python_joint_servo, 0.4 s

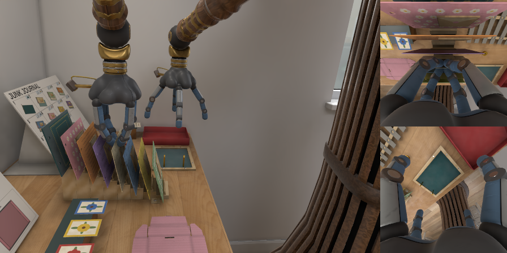R joints -69 80 116 119 112 72 -73, 526 -145 170, 0 0 -100, -95 -30 0, 195, tips 0 -110 179, 109 0 179, 0 110 179, -109 0 179. L joints 35 93 -124 105 -96 56 43, 623 162 169, 0 0 -100, 89 -46 0, 7, tips 0 13 180, 13 0 180, 0 -13 180, -13 0 180. Torso joints 509. Base. Camera 317 799 434, 15 -94 -30, -98 -18 6
right.servo_j([-1.203, 1.404, 2.033, 2.083, 1.961, 1.263, -1.282])
right.gripper.move(0.195)
right.move_thumb(0.000, -0.110, 0.179)
right.move_index(0.109, 0.000, 0.179)
right.move_middle(0.000, 0.110, 0.179)
right.move_ring(-0.109, 0.000, 0.179)
left.servo_j([0.609, 1.623, -2.163, 1.827, -1.682, 0.985, 0.755])
left.gripper.move(0.007)
left.move_thumb(0.000, 0.013, 0.180)
left.move_index(0.013, 0.000, 0.180)
left.move_middle(0.000, -0.013, 0.180)
left.move_ring(-0.013, 0.000, 0.180)
torso.move(0.509)
base.move(0.000, 0.000, 0.000)

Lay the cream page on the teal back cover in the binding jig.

right.servo_j([-1.204, 1.404, 2.033, 2.084, 1.962, 1.263, -1.283])
right.move_middle(0.000, 0.109, 0.179)
left.servo_j([0.634, 1.692, -2.113, 1.895, -1.630, 1.018, 0.762])
left.gripper.move(0.000)
left.move_thumb(0.000, -0.011, 0.164)
left.move_index(-0.018, 0.000, 0.157)
left.move_middle(0.000, 0.018, 0.157)
left.move_ring(0.018, 0.000, 0.156)
